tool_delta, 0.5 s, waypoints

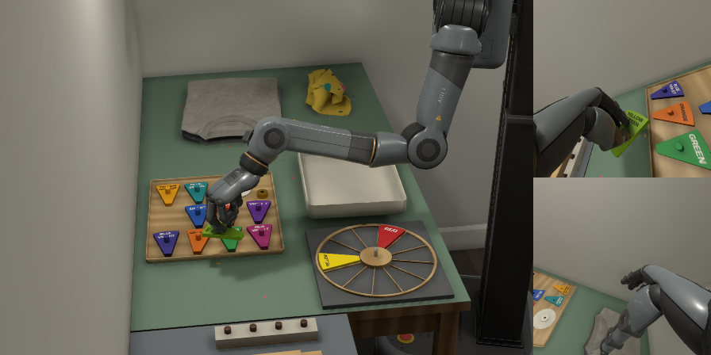R -92 701 2014, 0 100 0, -98 0 18, 96, tips 17 -13 122, 29 106 123, 6 107 125, -18 107 121. L -128 1084 1581, -7 100 -4, 85 8 52, 3, tips 17 -36 123, 24 -57 125, 6 -55 124, -14 -42 56. Base. Camera 1189, -2 52 85, 100 3 0

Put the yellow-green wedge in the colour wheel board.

R500500500500500500500 L389572495500495434497t501487496i499508497m500506497r500500500 B500500500
